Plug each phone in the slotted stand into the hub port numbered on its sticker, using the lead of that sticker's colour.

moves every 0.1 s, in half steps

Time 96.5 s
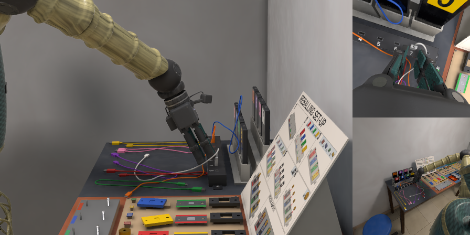C513 R513610616541591499499500400026e417499541

R474464491498480521500
R477472486499472523500
R484480483498468521500e481514479
R490488482498466519500e490520484
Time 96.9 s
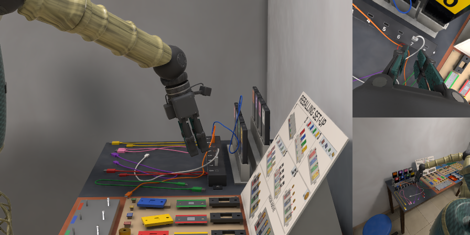C513 R508605613526596506521500402026e412499537

R492492483495466517500e498516492
R495494485493466518500e503512495
R497494484493466516500
R498498482493466514500
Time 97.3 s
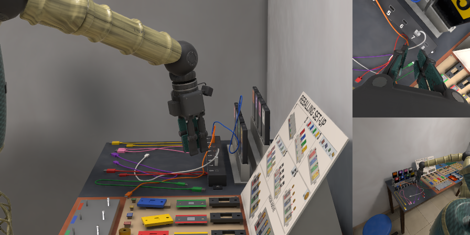C513 R507604609512599506545500411026e412502536

R499500484493466514500
R501498485492464512500
R501498485490464510500
R501500485490466510500e517500513
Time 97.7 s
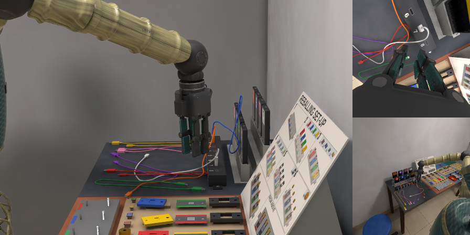C513 R507604606502600502567500426026e415501538

R502500487490464510500
R502502487489464508500
R503500487489466508500
R502500487487466509500
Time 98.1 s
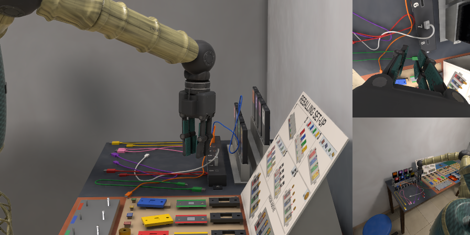C513 R508604603496600494584501446026e419500542

R502502489487464507500e516492517
R504502491487464505500e513496514
R504500489487464505500
R502500491486464503500
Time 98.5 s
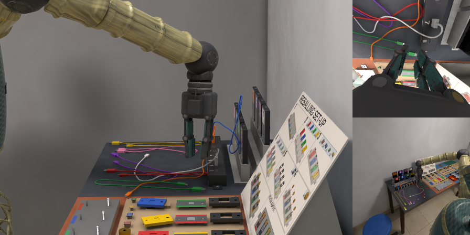C513 R509605600494598483596501472026e422499545

R503502493488466502500
R502502491488466502500
R502502491486464501500
R503502493485464499500e504492507
